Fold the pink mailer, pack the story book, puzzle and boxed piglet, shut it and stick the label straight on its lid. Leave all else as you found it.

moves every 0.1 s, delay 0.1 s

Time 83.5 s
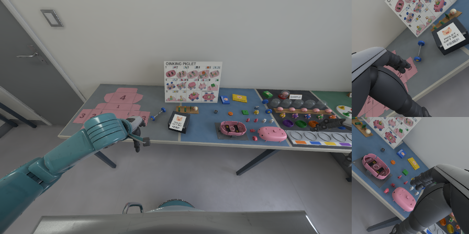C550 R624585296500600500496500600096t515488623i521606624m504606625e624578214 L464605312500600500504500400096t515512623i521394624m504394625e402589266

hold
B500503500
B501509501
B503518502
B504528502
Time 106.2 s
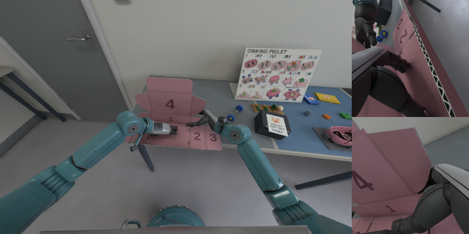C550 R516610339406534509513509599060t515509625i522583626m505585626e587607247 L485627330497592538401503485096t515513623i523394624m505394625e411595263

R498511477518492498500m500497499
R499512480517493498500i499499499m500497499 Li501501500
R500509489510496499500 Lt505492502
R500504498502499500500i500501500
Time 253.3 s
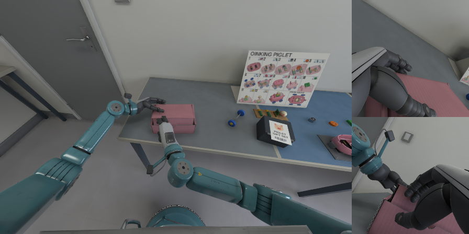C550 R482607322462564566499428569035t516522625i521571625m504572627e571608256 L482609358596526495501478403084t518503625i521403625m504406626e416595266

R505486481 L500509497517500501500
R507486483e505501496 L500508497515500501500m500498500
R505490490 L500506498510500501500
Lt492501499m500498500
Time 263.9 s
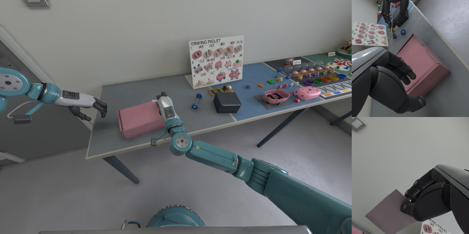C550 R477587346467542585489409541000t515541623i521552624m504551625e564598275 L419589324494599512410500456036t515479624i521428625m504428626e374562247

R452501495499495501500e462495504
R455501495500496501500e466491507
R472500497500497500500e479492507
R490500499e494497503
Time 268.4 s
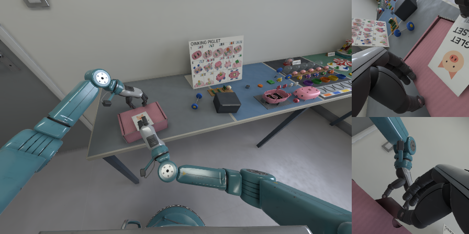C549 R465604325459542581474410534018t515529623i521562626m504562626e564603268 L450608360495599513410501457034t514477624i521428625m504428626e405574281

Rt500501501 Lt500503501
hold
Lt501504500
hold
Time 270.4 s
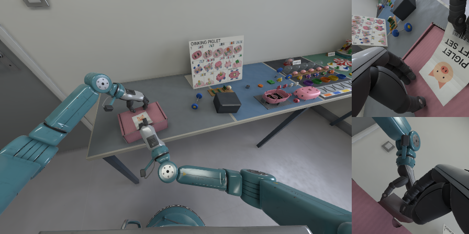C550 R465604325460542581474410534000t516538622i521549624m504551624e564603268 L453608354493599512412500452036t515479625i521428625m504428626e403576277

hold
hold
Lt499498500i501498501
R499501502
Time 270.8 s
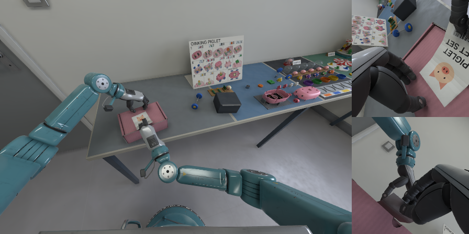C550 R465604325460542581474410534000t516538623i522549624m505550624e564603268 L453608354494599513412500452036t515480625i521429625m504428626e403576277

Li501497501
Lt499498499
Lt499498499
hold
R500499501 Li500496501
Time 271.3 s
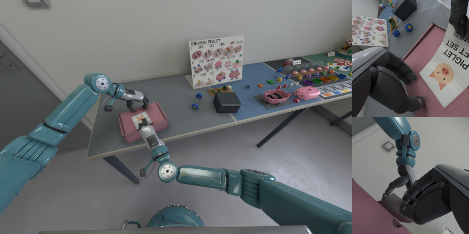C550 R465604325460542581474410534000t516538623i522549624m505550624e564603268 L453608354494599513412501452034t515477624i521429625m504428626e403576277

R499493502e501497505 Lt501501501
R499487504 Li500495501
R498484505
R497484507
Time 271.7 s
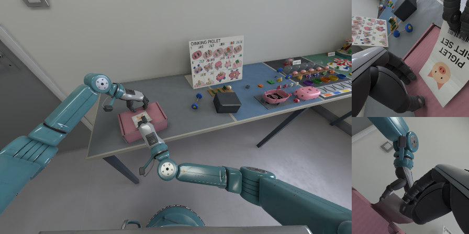C550 R465600326460542581474410534000t516538623i522549624m505550624e564602269 L453608354494599513412501452034t515477624i521429625m504428626e403576277

R496485508 Lt501502500i501494501
R495485508
R496485508
R497485507
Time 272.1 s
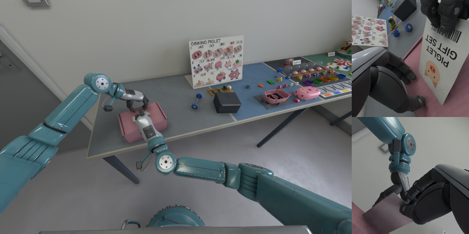C550 R463593329460542581474410534000t516538623i522549624m505550624e561600272 L453608354494599513412501453035t515478624i521429625m504428626e403576277

R498483506e498493509 Lt500502500i501494501
R498482504 Li501493501
R498489502
hold
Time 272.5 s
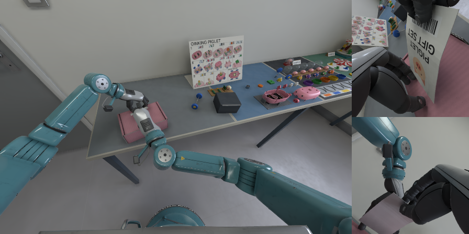C550 R462587331460542581474410534000t516538623i522549624m505550624e560598275 L453608354494599513412501452036t515479624i521429625m504428626e403576277

hold
hold
L496497505i500493500
R500501503 L491485510
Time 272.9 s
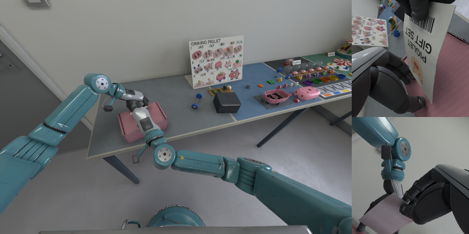C550 R462586331460542581474410534000t516538623i522549624m505550624e560598275 L452608354494599512412501452036t515479624i521428625m504428626e403576277

R498501508499503502500 L487476514t500499500i500498500
R495501513498506504500 L484475513i500504500
R493506516499505503500 L484481510i500505500
R494511516499503502500 L488487507
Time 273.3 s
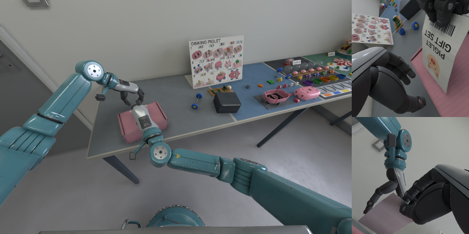C550 R460588335463542583480409537000t516538623i522549624m505550624e555598275 L446598359493599512412499453037t515479624i521426626m504428626e403570281

R496515511 L494493504i500502500
R497516505
R500514498
R503512493
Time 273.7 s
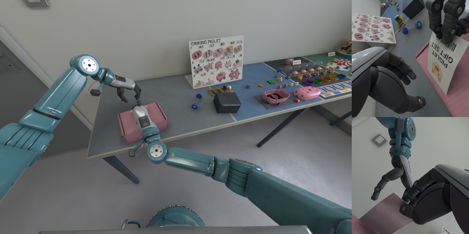C550 R459593338463542583481409538000t516538623i522549624m505550624e553598274 L444596360493599512412499453036t515479624i521427626m504428626e403568282

R505512491t502511496m500495497 L503502498
R505512492 L507504496
R504513493e505503498 L511507493
R503514493 L515510491
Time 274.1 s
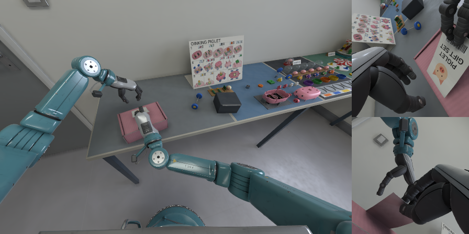C550 R461598335463542583481409538000t516538623i522549624m505550624e555600271 L446597359493599512412499453036t515479624i521428626m504428626e403569281

R503514495 L514512488
R502513496 L511512487e496507492
R501508497 L508514487e495507491
L506515489
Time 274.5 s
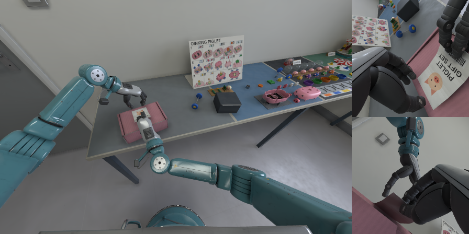C550 R462603333463542583481409538000t516538623i522549624m505549624e556601270 L451602354493599512412499452036t515479624i521428626m504428626e402573279

L504516493
L501515498
L498510504
L496506508
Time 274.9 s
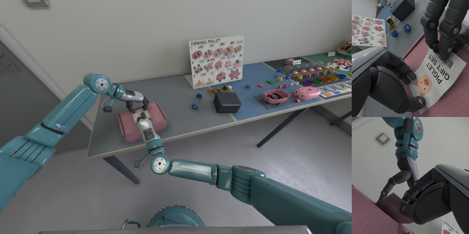C550 R462604333463542583481409538000t516538623i522549624m505549624e556601270 L453608352493599512412500453036t515479624i522428625m504428626e401576276

L495505507
Li499499500
Li499498500
L498505501
L498504501
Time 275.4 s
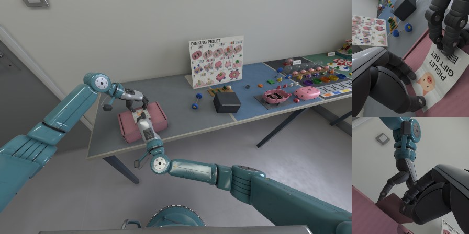C550 R462604333463542583481409538000t516538623i522549624m505549624e556601270 L452608354494599512412500453035t515479624i521428625m504428626e402575277

R500501501497500498500 L500500499i499499501
R500501501494500497500 L502495496
R500502501492500496500 L507495487i500499501
R500502501492500496500 L510498480i501500500
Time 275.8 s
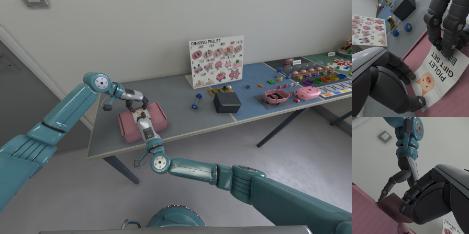C550 R462604333465548580478412543000t517538623i522549624m505549624e557601270 L453606352493599512412500453036t515478624i520427626m504428626e401575276

R500501501492500496500 L508505484i501501500
R499501501493500496500 L503510494
L500512499
L499514500
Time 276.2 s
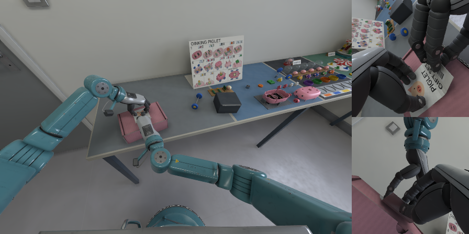C550 R462605333468558575473418551000t517538623i522549624m505549624e556601270 L456608347493599512412500453035t515479624i521428626m504428626e400577274

L498514499
Ri498490496 Li500498500
hold
Li500497500
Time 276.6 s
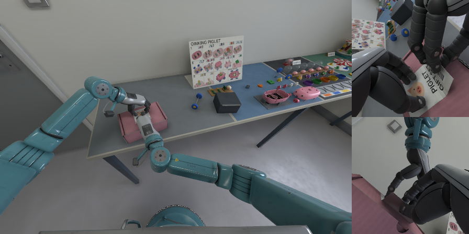C550 R462605333468558575473419552000t517538623i521549624m505549624e556601271 L456608348494599513412501452035t515479624i521429625m504428626e400578274

R500499500499500500500t501509498i499493497m500497499
Rt500503499i500498499m500499500 Li501498501
Rt500500499i501501500m500501500
R500499501t500499500i501502500m500502500 Li501498502
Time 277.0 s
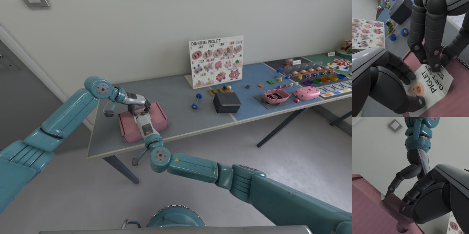C550 R462605333468559574473419552000t516537623i520549624m505549624e556601271 L456608348494599513412501452035t515478624i521428625m504428626e400578274

Rt500499500i500502500m500503500
Rt500498500i500503500m500503500 Lt500501501i501497502
Rt500496499i500507500m500507500 Li501496501
Rt499494500i500510501m500509501 Li501495501
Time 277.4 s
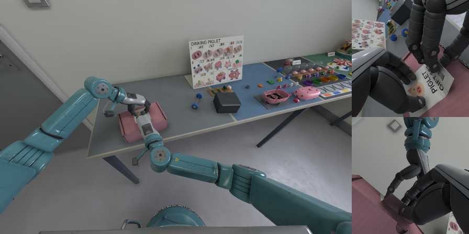C550 R462605333468559574473419552003t516534623i521551624m505552624e556601271 L456608348495599513412502452035t515479624i521430626m504428626e400578274

Rt499494501
Rt499495501m500505501
Rt499496501i500502500 Li501495501
R500501501500500500500
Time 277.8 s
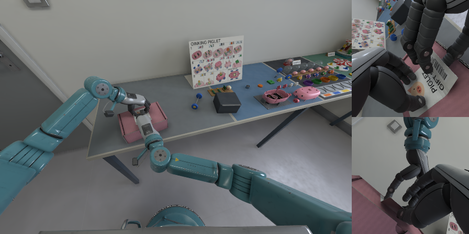C550 R462605333468559574473419552019t516527624i521560625m505561625e556601271 L456608348494599513412501452035t515478625i521429626m504428626e400578274

Rt498498500i500501500 Lt501502500
R500500502t498500500
Li501494500
Rt498501500
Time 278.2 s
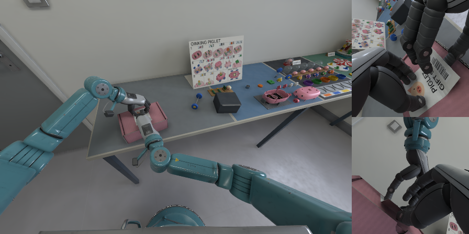C550 R462605333468559574473419552021t516526624i521561625m505562625e556601271 L456608348494599513412501452035t515478624i521429625m504428626e400578274

R500500501t498501500
R500500500t498501500
R501500499t498502500 Lt500503501
R502500498
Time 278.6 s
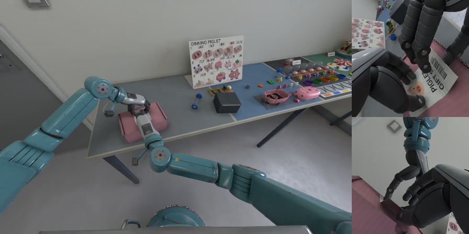C550 R462604333468559574473419552020t515526625i521561625m505562625e556601271 L456608348494599513412501452035t515478624i521428625m504428626e400578274

R503499496 Li500495502
R503499495 Lt500504501
R503499494t498502499
R502501496t501502499
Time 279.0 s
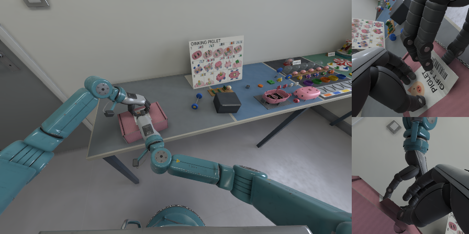C550 R463604332468558575473419552019t514528625i521561625m505562625e557602270 L456608348494599513412501453035t515478625i521429625m504428626e400578274

R502501497t501503500 Li501493501
R502501497t501503500
R502501497 Lt500504500
Li501493501
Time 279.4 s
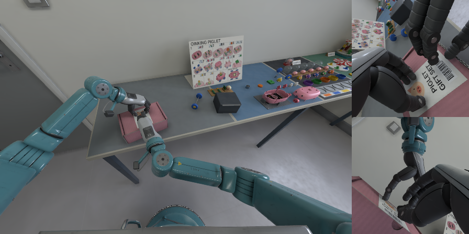C550 R464604329468559574473419552016t515531624i521561625m505562625e558602269 L456608348494599513412501453035t515478625i521429625m504428626e400578274

hold
Li501492501
hold
R501501499
R505503491501499501500 L498513500
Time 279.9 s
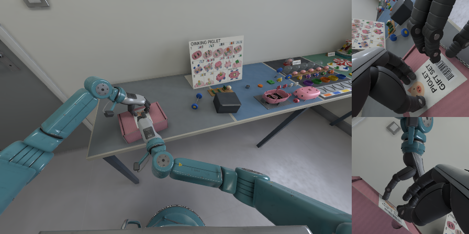C550 R464604328468559574473419552015t515532624i521561625m505562625e559603269 L456608348494599513412501452035t515478624i521428625m504428626e400578274

R510507483502499502500 L499512500
R511514484506498505500e517506490 L499511500
R508520489510496507500 L499510500i500492502
R505525495510496507500 L499509500t500505501
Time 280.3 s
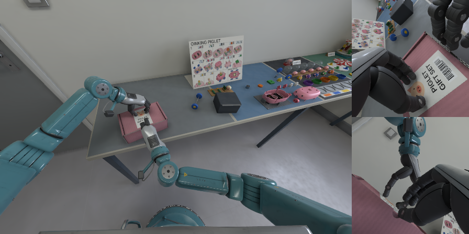C550 R468607323463552577476415546015t515532624i521561625m505562625e564605265 L456608348494599513412501452035t515478624i521428625m504428626e400578274

R502526498507497505500 Li500491502
R499524503504498502500 L499508500t500502501
R497520507 L500507500
R497512507 L502507497t500499500
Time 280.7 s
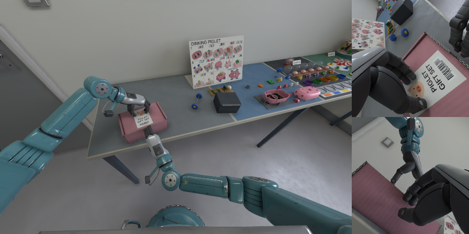C550 R468617322457542580480409537015t515532624i521561625m505562625e565605263 L456608347494599512412501453040t515482625i521428626m504428626e400578274

L504507492t500498500
L507507486i501492500
Rm499500500 L509507482t500497499i502495500
Ri500502501 L510507480
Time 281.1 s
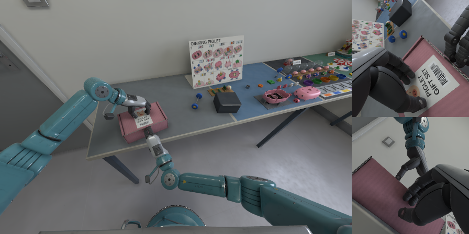C550 R468619323457542580480409537014t515532624i521561625m504561625e564605263 L458608342494599513412501452041t515480625i520421626m504428626e399579271

L510507480i502501500
L510506480i502502500
L509506481i502504500
Ri501503501 L506506487i502504500
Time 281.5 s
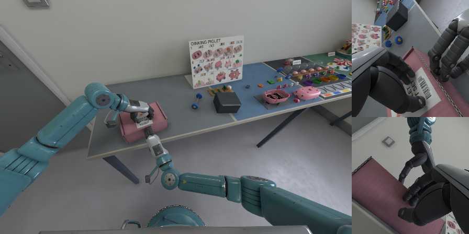C550 R468619323457542580480409537014t515532624i521560625m504561625e564605263 L462608336494599513412501452039t515479624i521422626m504428626e398580269

R502500500 L502503495i501505499
R515495492 L499488499
R528489486500501500500 L498471499i500505499
R537486493499503500500i500500499 L495461497i499502500
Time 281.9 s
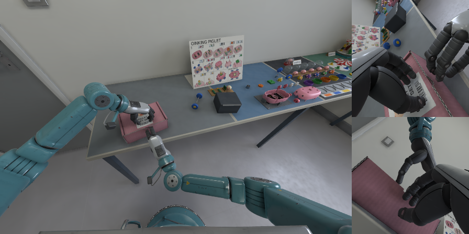C550 R474616320457543580480410537016t515532624i522563626m504561625e571606261 L463602333493599512412500452036t515479624i522427625m504428626e397578270

R540486506499504500500i499499499e535493500 L489463494
R540487515499504500500e533489504 L479469490
R540486519499504500500 L472476486
R540485519500505500500 L467482483
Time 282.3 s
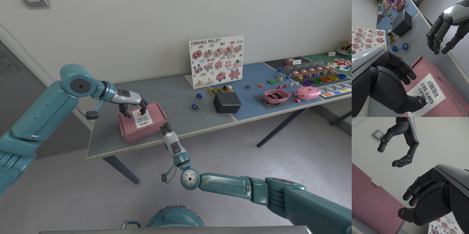C550 R491611325462544581482410540015t515532624i521562625m504561625e585602262 L455589329493599512412500453035t515479624i521428625m504428626e391572268

R539486519500505499500 L466485483
R539487519499505499500 L465486483
R537487518499504500500e526485503 L468488484
R523492511 L480492489
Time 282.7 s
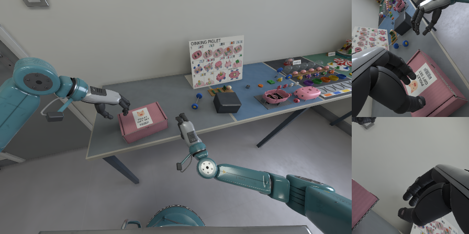C550 R506605333468545583483411542015t515532624i521562625m504561625e594598262 L442583322493599512412500453035t515479624i521428625m504428626e383568261

R508497504500501500500
L499500500i500499500
hold
hold
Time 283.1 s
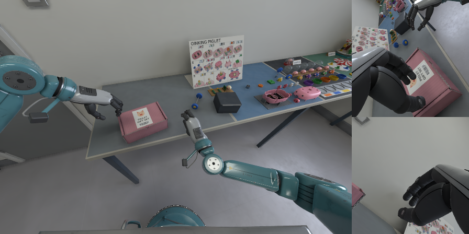C550 R510604335469546583484411543015t515532624i521562625m504561625e599595263 L439582320493599512412499453036t515479624i521428625m504428626e379565256

hold
hold
hold
hold
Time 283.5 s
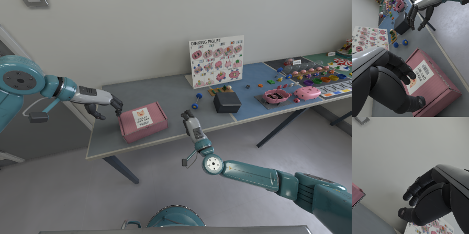C550 R510604334469545583484411543015t515532624i521562625m504561625e599595263 L439582320493599512412499453036t515479624i521427625m504428626e379565256

hold
hold
hold
hold
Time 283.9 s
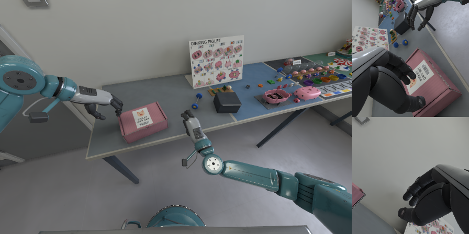C550 R510604334469545583484411543015t515532624i521562625m504561625e599595263 L439582320493599512412499453036t515479624i521427625m504428626e379565256

done
